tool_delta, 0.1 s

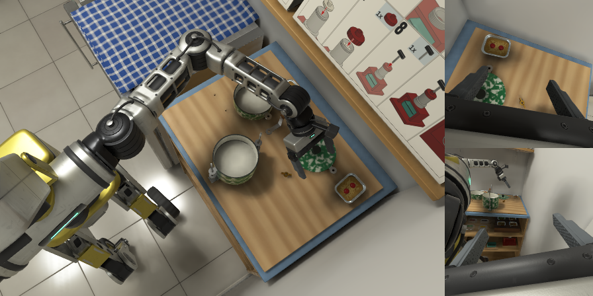R -475 742 -171, 91 14 39, 42 -37 -83, 110. L 253 884 259, 41 77 -49, -77 0 -64, 100. Base. Camera 1055, 0 95 32, 100 0 0

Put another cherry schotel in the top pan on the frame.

R500500500 L507472530
